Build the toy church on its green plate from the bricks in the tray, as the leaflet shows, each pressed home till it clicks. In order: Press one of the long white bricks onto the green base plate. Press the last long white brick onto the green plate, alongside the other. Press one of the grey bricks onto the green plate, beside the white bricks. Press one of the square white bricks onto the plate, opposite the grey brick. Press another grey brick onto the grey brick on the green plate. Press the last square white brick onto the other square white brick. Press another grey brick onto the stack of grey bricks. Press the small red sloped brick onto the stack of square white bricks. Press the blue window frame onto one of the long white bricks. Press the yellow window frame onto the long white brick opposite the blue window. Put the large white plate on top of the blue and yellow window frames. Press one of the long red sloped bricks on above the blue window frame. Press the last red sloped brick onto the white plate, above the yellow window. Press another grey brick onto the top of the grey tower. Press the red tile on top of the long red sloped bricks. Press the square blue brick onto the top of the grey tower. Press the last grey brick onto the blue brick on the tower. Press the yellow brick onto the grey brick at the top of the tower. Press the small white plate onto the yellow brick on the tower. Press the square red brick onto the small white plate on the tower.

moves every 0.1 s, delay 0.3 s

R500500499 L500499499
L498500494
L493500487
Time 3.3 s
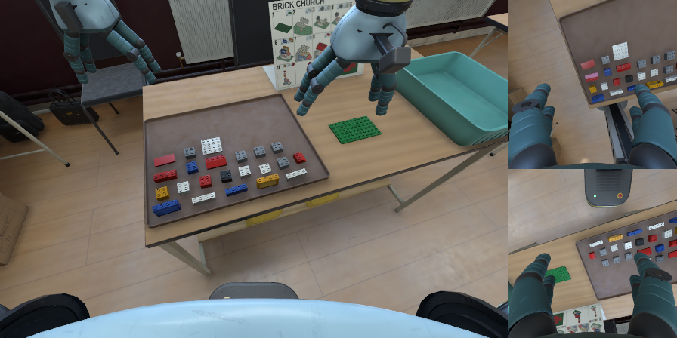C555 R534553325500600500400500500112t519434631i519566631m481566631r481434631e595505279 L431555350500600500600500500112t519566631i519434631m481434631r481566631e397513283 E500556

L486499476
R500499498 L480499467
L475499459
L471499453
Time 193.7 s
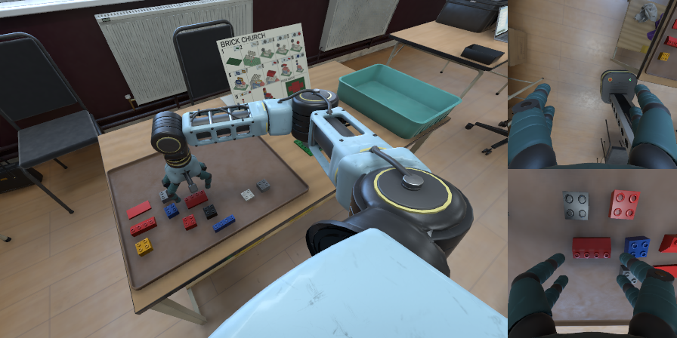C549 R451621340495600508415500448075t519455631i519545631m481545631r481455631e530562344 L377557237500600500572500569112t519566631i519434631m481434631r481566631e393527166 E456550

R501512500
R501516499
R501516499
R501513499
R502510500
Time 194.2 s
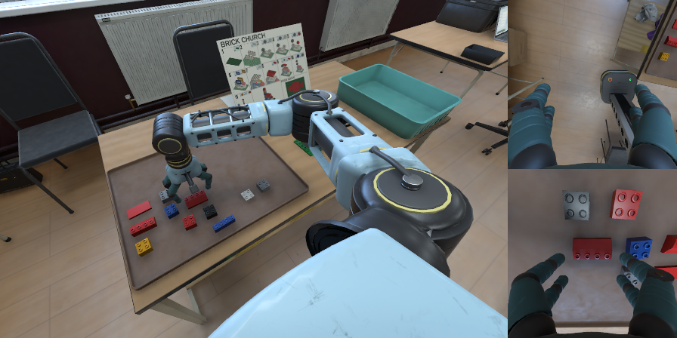C549 R451623340495600508415500448075t519455631i519545631m481545631r481455631e530563344 L377557237500600500572500569112t519566631i519434631m481434631r481566631e393527166 E456550

hold
R501503500
hold
hold
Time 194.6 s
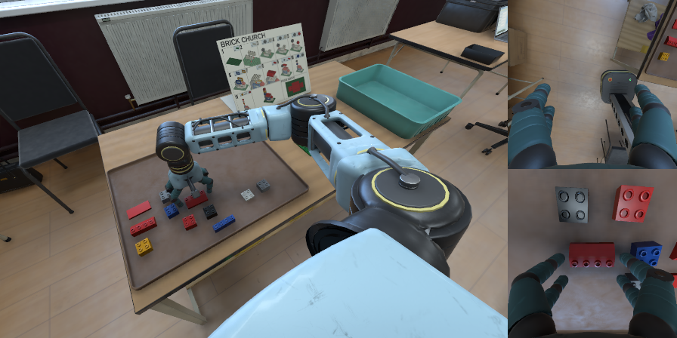C549 R451628340495600508415500448075t519455631i519545631m481545631r481455631e530565343 L377557237500600500572500569112t519566631i519434631m481434631r481566631e393527166 E456550

hold
Rt500506500i500494500m500495500r500505500
Ri500490500m500490500
Rt500505500i500495500m500496500r500505500
Rt500505500i500495500m500496500r500505500
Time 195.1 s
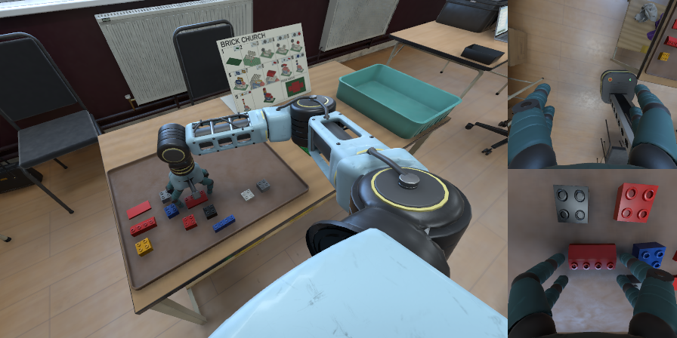C549 R451629340495600508415500448075t519455631i519545631m481545631r481455631e530565343 L377557237500600500572500569112t519566631i519434631m481434631r481566631e393527166 E456550

Rt500505500i500496500m500496500r500505500
Rt500501500i500499500m500499500r500501500
Rt500512498i500479496m500480496r500519497
Rt500525495i500461489m500464489r500536490
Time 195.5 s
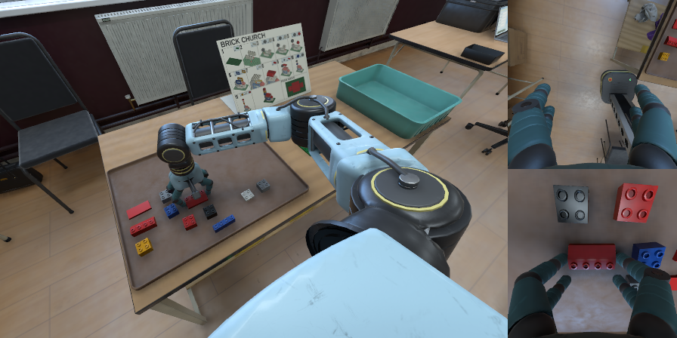C549 R451629340495600508415500448061t519461631i519539631m481538631r481461631e530565343 L377557237500600500572500569112t519566631i519434631m481434631r481566631e393527166 E456550

R501498500t500530492i500455484m500460484r500541485e499496501
R501492500t500523495i500464489m500482493r500519493
R501485500t500515498i500475495m500507504r500493504
R501478500t500510499i500482497m500517507r500484506
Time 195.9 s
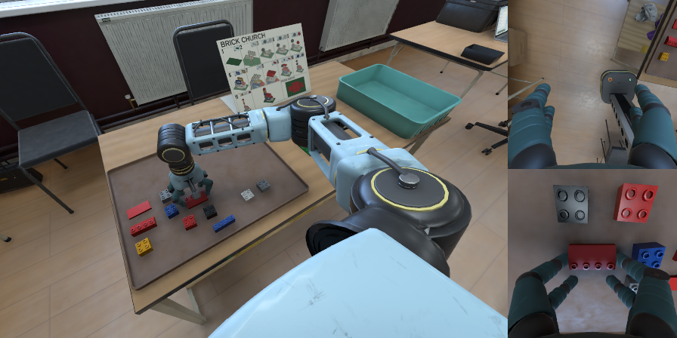C549 R451629340495600508415500448058t519463631i519537631m481522629r481477629e530565343 L377557237500600500572500569112t519566631i519434631m481434631r481566631e393527166 E456550

R501475499t500507500i500487499m500519507r500481506
R501481499t500505500i500491499m500517504r500483504
Rt500503500i500493499m500512502r500487502
Rt500503500i500495500m500509501r500490501
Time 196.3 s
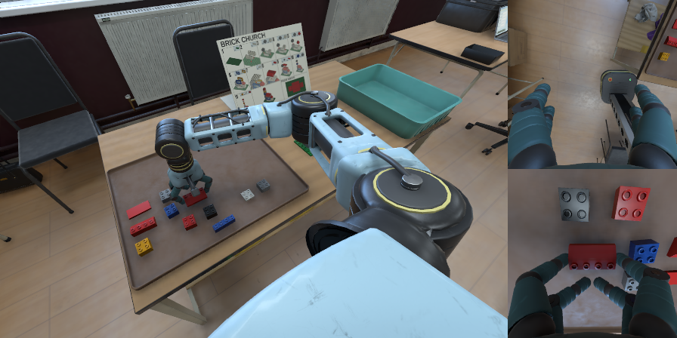C549 R451625340495600508415500448058t519463631i519537631m481512626r481487627e530562344 L377556237500600500572500569112t519566631i519434631m481434631r481566631e393527166 E456550

Rt500502500i500496500m500507501r500493501
Rt500501500i500497500m500506500r500494500
Rt500504500i500493500m500500499r500501500
R505498502t500513498i500479496m500485497r500515497
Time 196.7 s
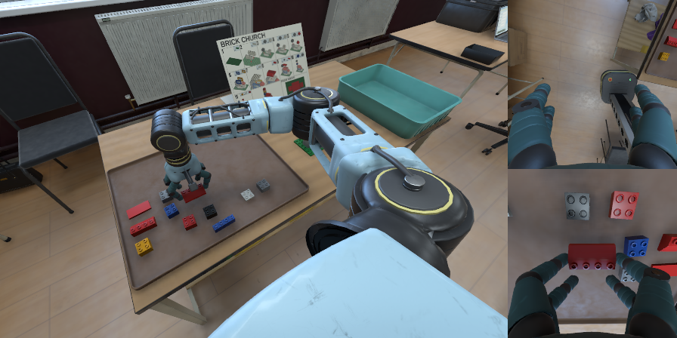C549 R451620340495600508415500448060t519462631i519538631m481530631r481469631e530561344 L377556237500600500572500569112t519566631i519434631m481434631r481566631e393527166 E456550

R511494506t500526494i500462488m500467489r500534489
R523491513t500535489i500449478m500457480r500543480
R535491520i500449477m500469483r500532483
R546492527t500540486i500444472m500480489r500520489
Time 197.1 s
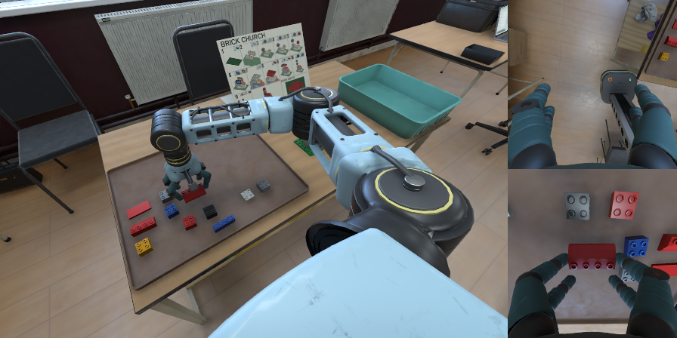C549 R452620340495600508415500448059t519462631i519537631m481530630r481469631e530561344 L377556237500600500572500569112t519566631i519434631m481434631r481566631e393527166 E456550

R554492531r500518489
R558491534500499500500t500539486
R560491535
R560492535500499499500
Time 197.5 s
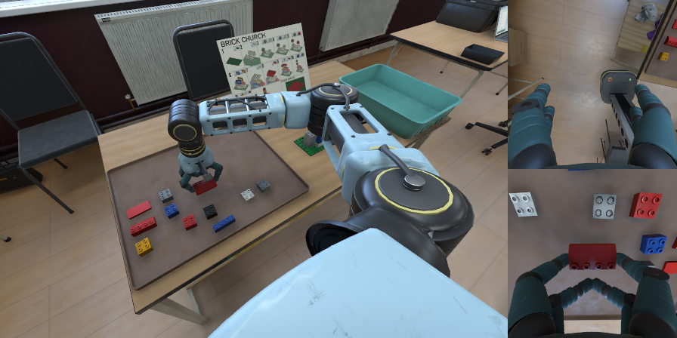C549 R462617346495600508415500448056t519464630i519537631m481505623r481495623e541559345 L377556237500600500572500569112t519566631i519434631m481434631r481566631e393527166 E456550

R560492535
R560491535500499499500
R560491535
R560491535
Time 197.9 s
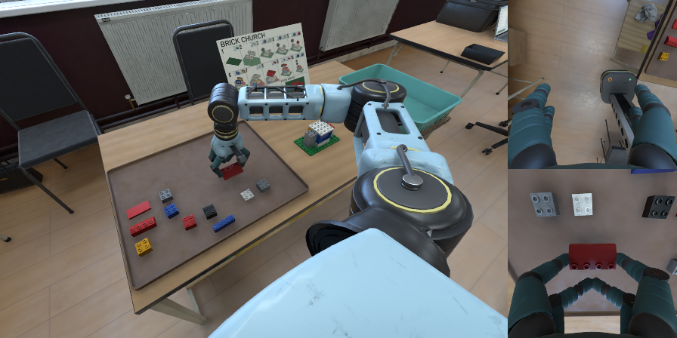C549 R484614359494600508415499447056t519464630i519537631m481504624r481494624e564554340 L377556237500600500572500569112t519566631i519434631m481434631r481566631e393527166 E456550

R560491535501499499500
R560491534
R560491534
R560491535
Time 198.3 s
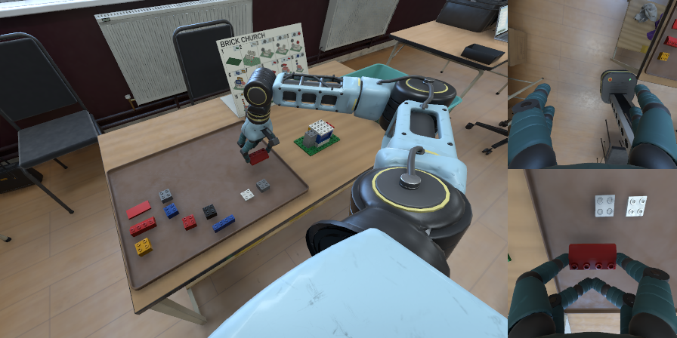C549 R501612370494600507416499446056t519464630i519537631m481504624r481494624e574551335 L377556237500600500572500569112t519566631i519434631m481434631r481566631e393527166 E456550

R560491535
R560491535500499499500
R560491534
R559492533
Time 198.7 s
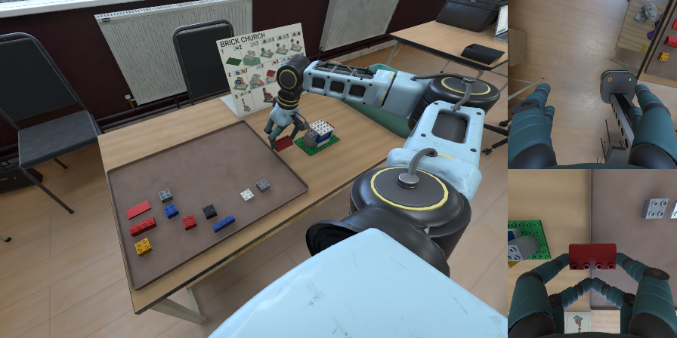C549 R522609382495600508416500445056t519464630i519537631m481504624r481494624e583548328 L376556237500600500572500569112t519566631i519434631m481434631r481566631e393527167 E456550

R557492532
R551496529
R543502525
R531510518
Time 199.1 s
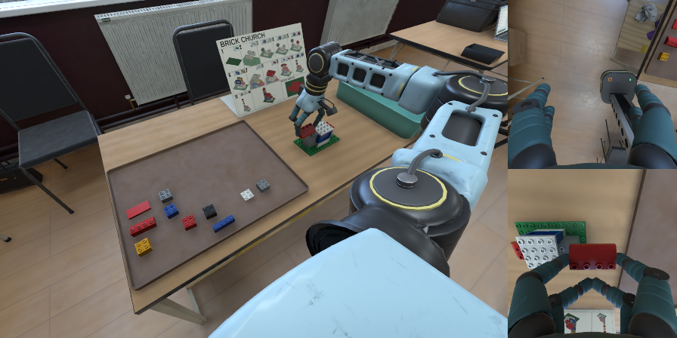C549 R542606394495600507417499444056t519464630i519537631m481504624r481494624e585546325 L376556237500600500572500569112t519566631i519434631m481434631r481566631e392527166 E456550

R518515510
R508514504
R502508501501499500500
hold
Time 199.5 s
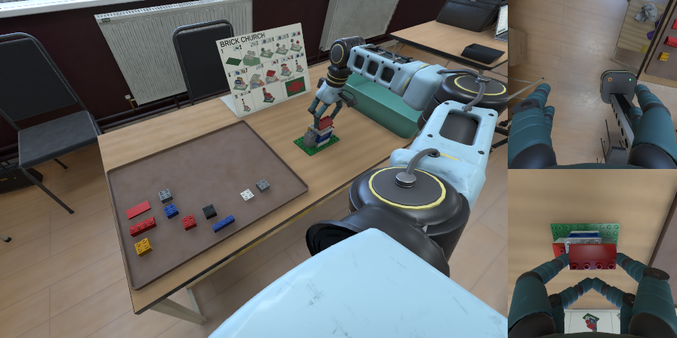C549 R558606403495600507417499444056t519464630i519537631m481504624r481494624e584547327 L376556237500600500572500569112t519566631i519434631m481434631r481566631e392527166 E456550

R500500499501500500500
hold
hold
R500500499
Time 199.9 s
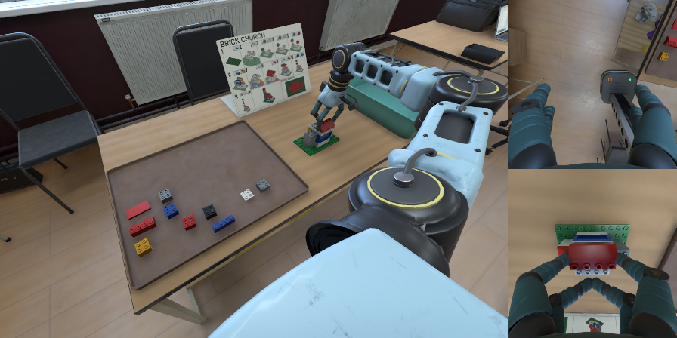C549 R560610405495600507417500444056t519464630i519537631m481504624r481494624e584547327 L376556237500600500572500569112t519566631i519434631m481434631r481566631e392527166 E456550

R500501500500500501500
R500502500
R500503500
R500502499
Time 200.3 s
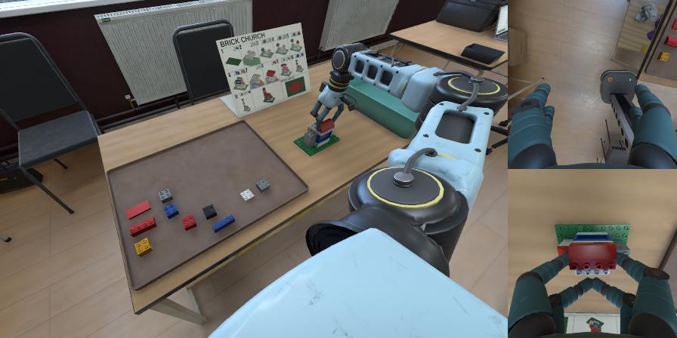C549 R560610405495600508417500444056t519464630i519537631m481504624r481494624e584547327 L376556237500600500572500569112t519566631i519434631m481434631r481566631e392527166 E456550

R500502499
hold
hold
R500503499
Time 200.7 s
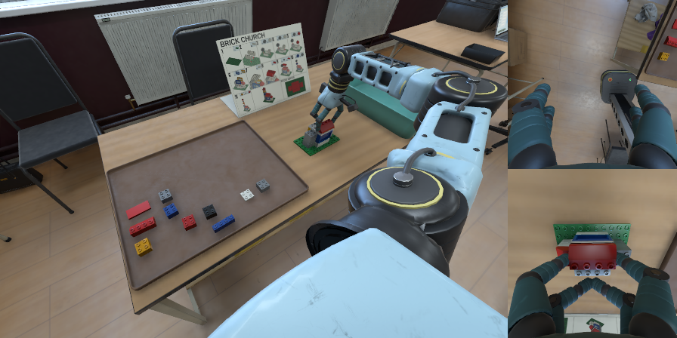C549 R560611405494600508417499444056t519464630i519537631m481504624r481494624e583547327 L376556237500600500572500569112t519566631i519434631m481434631r481566631e392527166 E456550

R500505499
R500507499
R500509499
R500511499
R500513499
R500514499
